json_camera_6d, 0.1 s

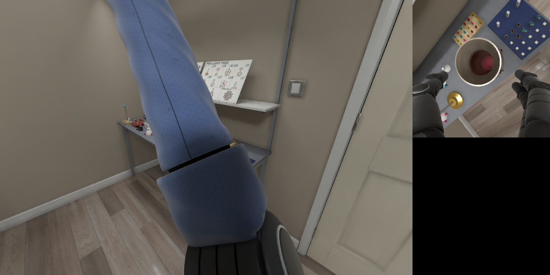R -112 -179 995, 22 79 58, -2 60 -80, 143, tips 0 -84 177, 15 82 179, -15 81 178. Base. Head -72 22. Camera 1284, 0 -92 -39
{"arm": {"position": [-0.112, -0.179, 0.995], "rotation": [0.975, -0.166, -0.148, -0.020, 0.597, -0.802], "gripper": 0.143, "thumb": [0.000, -0.084, 0.177], "index": [0.015, 0.082, 0.179], "middle": [-0.015, 0.081, 0.178]}, "base": [0.000, 0.000, 0.000], "head": [-1.259, 0.390]}

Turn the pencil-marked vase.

{"arm": {"position": [-0.089, -0.180, 1.011], "rotation": [0.984, -0.003, -0.179, -0.156, 0.476, -0.865], "gripper": 0.143, "thumb": [0.000, -0.083, 0.177], "index": [0.015, 0.082, 0.178], "middle": [-0.015, 0.082, 0.178]}, "base": [0.000, 0.000, 0.000], "head": [-1.258, 0.390]}
